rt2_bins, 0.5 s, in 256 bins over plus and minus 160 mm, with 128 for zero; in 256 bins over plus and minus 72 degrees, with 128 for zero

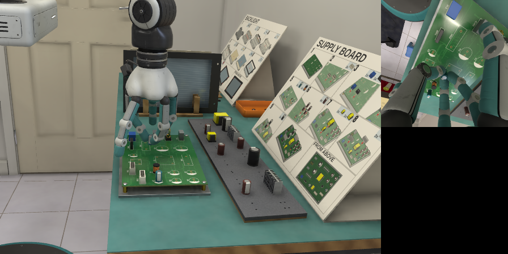R 418 -204 71, 1 0 -100, 91 -41 1, 7, tips 0 -10 146, 89 -29 145, 7 9 146, -8 10 146, -90 -29 145. Base. Camera 366 -926 376, 17 92 -36, 99 -16 7

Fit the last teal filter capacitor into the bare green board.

0 104 136 113 128 128 164 255 128 128 128 128 128 128 128 128 128 128 128 128 128 128 128 128 128 128
